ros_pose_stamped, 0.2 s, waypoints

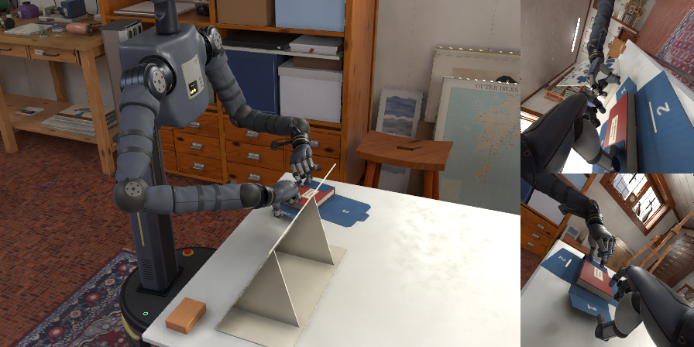R 464 -142 787, 22 42 -88, 41 78 47, 37, tips 16 12 114, 15 84 116, 6 43 74, -10 40 66, -22 39 60. L 485 -10 790, 44 -41 -80, 9 91 -41, 44, tips 15 -5 111, 15 -84 116, 6 -44 74, -10 -40 66, -21 -39 60. Base. Camera 829 -1519 1666, -28 84 -47, 96 29 -4
right_pose: {position: {x: 0.4642, y: -0.1424, z: 0.7869}, orientation: {x: 0.230, y: 0.943, z: 0.235, w: 0.060}}
right_gripper: {position: 0.0366}
right_thumb: {thumb_x: 0.0160, thumb_y: 0.0119, thumb_z: 0.1144}
right_index: {index_x: 0.0153, index_y: 0.0835, index_z: 0.1157}
right_middle: {middle_x: 0.0059, middle_y: 0.0433, middle_z: 0.0741}
right_ring: {ring_x: -0.0098, ring_y: 0.0402, ring_z: 0.0661}
right_little: {little_x: -0.0216, little_y: 0.0393, little_z: 0.0596}
left_pose: {position: {x: 0.4847, y: -0.0097, z: 0.7896}, orientation: {x: -0.004, y: 0.949, z: -0.215, w: 0.229}}
left_gripper: {position: 0.0439}
left_thumb: {thumb_x: 0.0146, thumb_y: -0.0052, thumb_z: 0.1112}
left_index: {index_x: 0.0152, index_y: -0.0842, index_z: 0.1160}
left_middle: {middle_x: 0.0059, middle_y: -0.0440, middle_z: 0.0740}
left_ring: {ring_x: -0.0096, ring_y: -0.0399, ring_z: 0.0660}
left_little: {little_x: -0.0214, little_y: -0.0395, little_z: 0.0597}
base: {forward: 0.0000, left: 0.0000, turn_left: 0.000}

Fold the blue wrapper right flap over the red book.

right_pose: {position: {x: 0.4765, y: -0.1465, z: 0.7731}, orientation: {x: 0.230, y: 0.943, z: 0.235, w: 0.059}}
right_gripper: {position: 0.0380}
right_thumb: {thumb_x: 0.0150, thumb_y: 0.0101, thumb_z: 0.1144}
right_index: {index_x: 0.0153, index_y: 0.0835, index_z: 0.1152}
right_middle: {middle_x: 0.0059, middle_y: 0.0433, middle_z: 0.0740}
right_ring: {ring_x: -0.0095, ring_y: 0.0401, ring_z: 0.0665}
right_little: {little_x: -0.0210, little_y: 0.0395, little_z: 0.0594}
left_pose: {position: {x: 0.4839, y: -0.0094, z: 0.7835}, orientation: {x: -0.006, y: 0.950, z: -0.218, w: 0.225}}
left_gripper: {position: 0.0479}
left_thumb: {thumb_x: 0.0207, thumb_y: -0.0012, thumb_z: 0.1122}
left_index: {index_x: 0.0151, index_y: -0.0845, index_z: 0.1164}
left_middle: {middle_x: 0.0059, middle_y: -0.0440, middle_z: 0.0739}
left_ring: {ring_x: -0.0097, ring_y: -0.0399, ring_z: 0.0660}
left_little: {little_x: -0.0212, little_y: -0.0390, little_z: 0.0603}
base: {forward: 0.0000, left: 0.0000, turn_left: -0.001}
